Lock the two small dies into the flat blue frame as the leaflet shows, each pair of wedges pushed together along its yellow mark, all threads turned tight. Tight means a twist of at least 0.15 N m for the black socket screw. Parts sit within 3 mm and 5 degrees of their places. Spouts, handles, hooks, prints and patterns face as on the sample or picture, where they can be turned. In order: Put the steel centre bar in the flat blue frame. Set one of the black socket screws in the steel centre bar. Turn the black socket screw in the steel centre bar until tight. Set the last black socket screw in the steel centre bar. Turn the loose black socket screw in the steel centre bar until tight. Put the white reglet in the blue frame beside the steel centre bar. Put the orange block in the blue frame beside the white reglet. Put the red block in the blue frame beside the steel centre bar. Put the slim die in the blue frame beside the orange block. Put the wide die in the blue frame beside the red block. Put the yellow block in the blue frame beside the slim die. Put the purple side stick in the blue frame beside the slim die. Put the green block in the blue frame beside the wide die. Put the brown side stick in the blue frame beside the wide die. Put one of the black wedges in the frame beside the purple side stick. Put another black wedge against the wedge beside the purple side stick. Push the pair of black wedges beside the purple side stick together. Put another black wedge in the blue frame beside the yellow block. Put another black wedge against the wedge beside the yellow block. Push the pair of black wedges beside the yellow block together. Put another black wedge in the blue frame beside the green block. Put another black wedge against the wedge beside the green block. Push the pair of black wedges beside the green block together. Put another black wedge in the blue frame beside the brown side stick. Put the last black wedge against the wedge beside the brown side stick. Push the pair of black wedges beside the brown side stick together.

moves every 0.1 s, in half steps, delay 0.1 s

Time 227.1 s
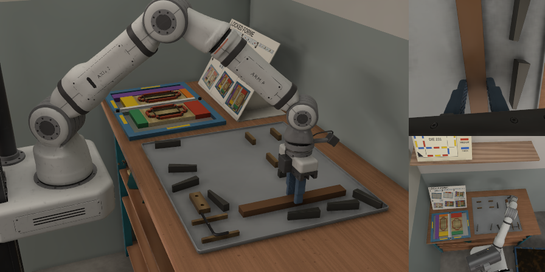C526 R558670508500600500534500406029e481559521

R483416522
R468424545
R448454571
R436482589
R432494597
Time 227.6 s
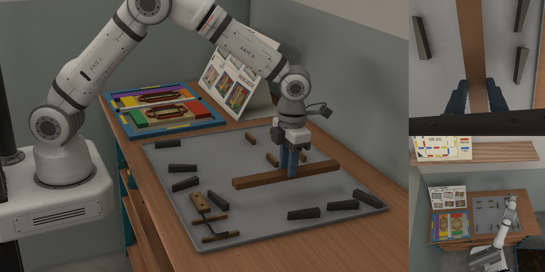C526 R550655519500600500533500406029e469548528

R432496597501498502500
R431498596
R432500597
R432498597
R432498597500498500500
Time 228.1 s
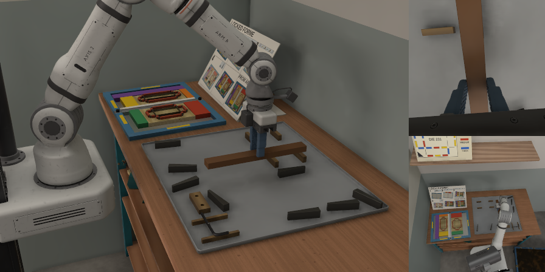C526 R535654541500600500534500406029e460541536

R432498595
R432498595
R431498596
R432498597
R432498597
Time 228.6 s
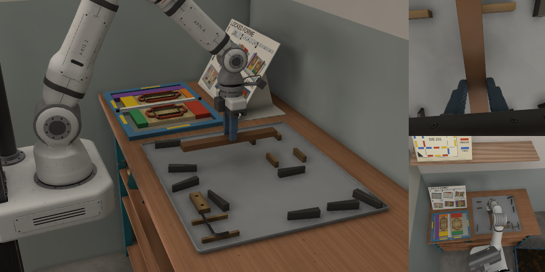C526 R516654568500600500535500406029e447536547

R433498596
R433498596500498500500
R433498596
R432498597
R432498597
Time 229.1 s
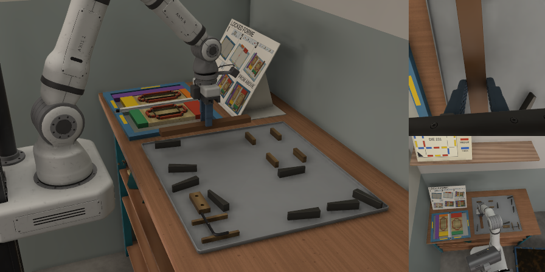C526 R499654592501600499536499407029e439534555

R433498596
R434500598
R434500598
R435508595501498502500
R439520590
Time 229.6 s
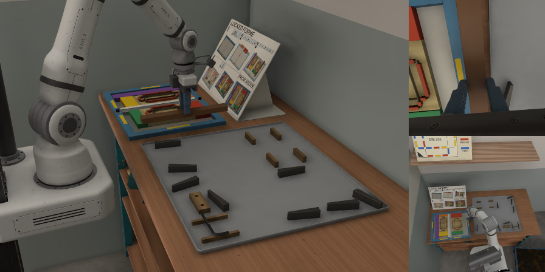C526 R484654614500600500536499407029e435535563

R452534571
R472542544
R490536517
R498520504
hold
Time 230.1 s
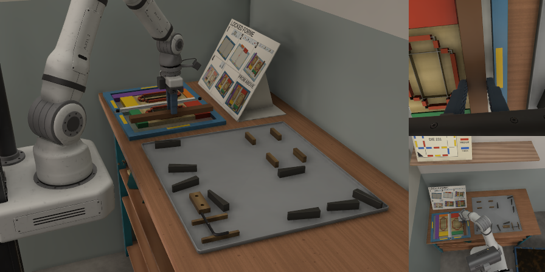C526 R474662629500600500536500407029e436539574

hold
hold
R501508502498500501500
R501518502
R501522502498500504500
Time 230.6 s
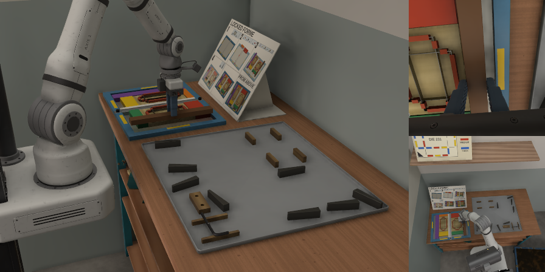C526 R474665629499600499536500407029e437541575

R500516500
R504508499
R508502501
R510498503
R507500503
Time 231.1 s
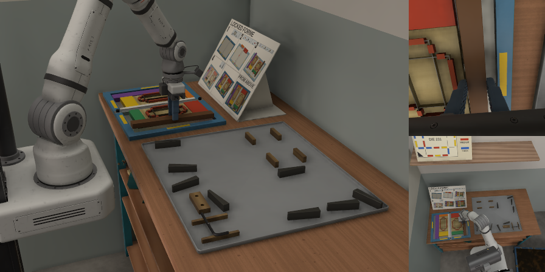C526 R475667629498600499537500407029e439542577

R504504502500500497500
R501508502502500496500
R500512503502500496500
R498514504
R496510505500500497500
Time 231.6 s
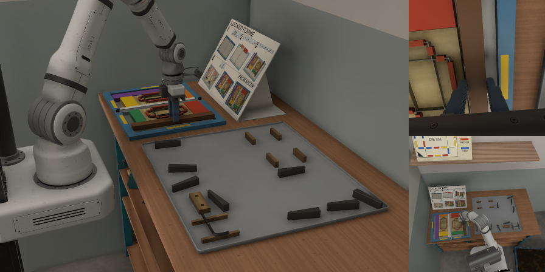C526 R475670630500600500537500407029e439543578

R496506508
hold
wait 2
R498498501500500500510
R498498501500500500504
hold
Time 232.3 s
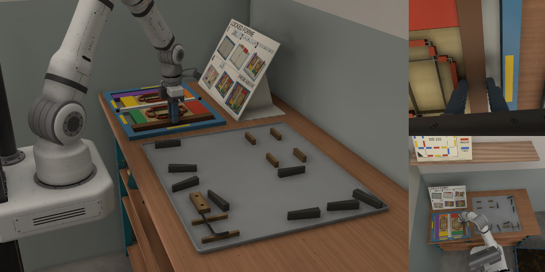C526 R474671631501600500537499407029e439543579

R500496500
R500490500
R500482500
R499472498
R499462498
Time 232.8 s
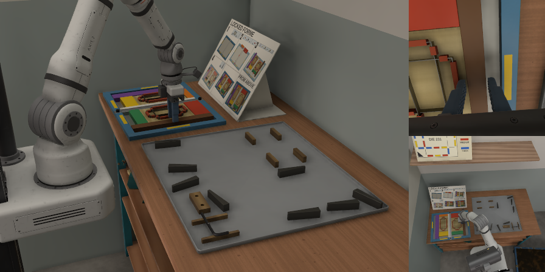C526 R474669631501600500537499407033e438543578

R500466500
R500482500
hold
hold
R501476494500500500540
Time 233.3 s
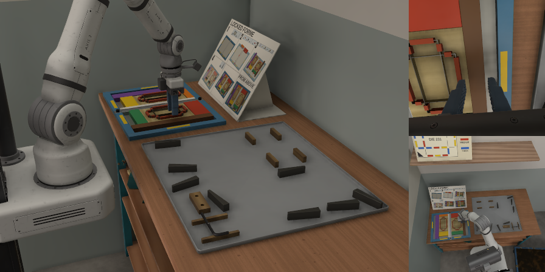C526 R474663631501600500537500407033e436540575

R505456487500498500540
R513446456500496500540
R521458426501496502540
R528474402501498502538
R533490394500498500500
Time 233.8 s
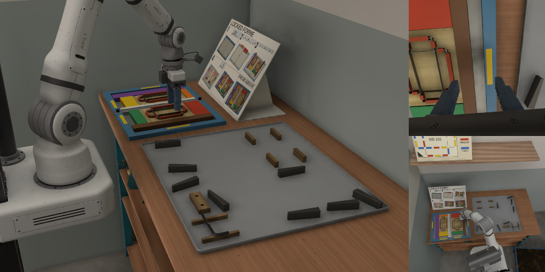C526 R477654620500600500539500408064e433534563

R533498391
R533502391500496500500
R532500389
R533500391
R533500391497498500500
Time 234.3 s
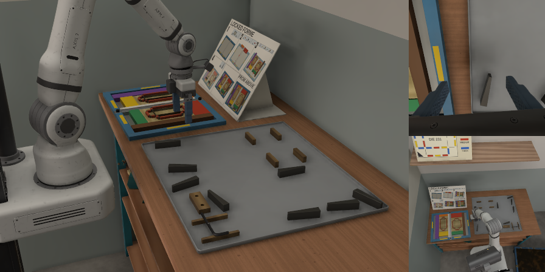C526 R485653593500600501541501409088e431531550

R533502391497496500500
R533502391
R533502391499496498500
R533500391
R533500391498496501500
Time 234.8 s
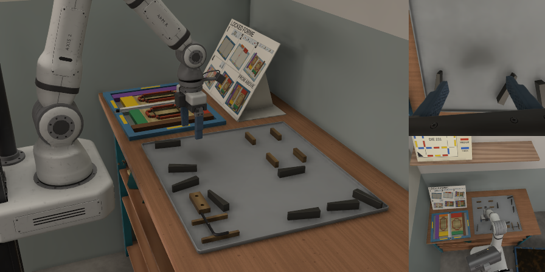C526 R493654568500600501543501410088e431530543

R533500391
R535502390498498501500
R535502390499498498500
R535502390499496498500
R536502391
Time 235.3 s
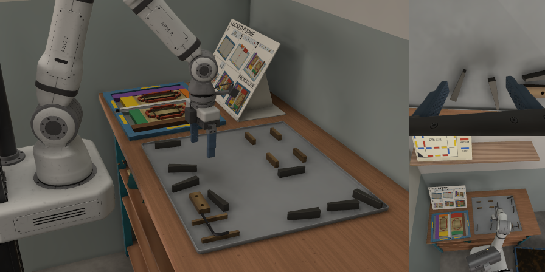C526 R502654538500600501545501411088e436531534

R536504391
R534508395498498501500
R531514402498496501500
R522524428
R515532455499498498500
